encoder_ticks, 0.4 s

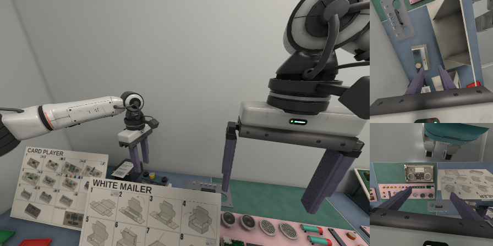R joints 129 24 -94 98 -53 97 -104, 367 -63 1178, 0 0 -100, 0 100 0, 128. L joints 109 52 -102 88 -78 94 -56, 502 316 1038, 0 0 -100, -100 2 0, 45. Torso joints 383. Base. Camera 159 28 1389, 88 28 -38, 30 -95 0
3515,2317,982,3165,1446,3147,861,128,3292,2637,888,3045,1160,3118,1407,45,383,0,0,2048

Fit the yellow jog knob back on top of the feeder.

done
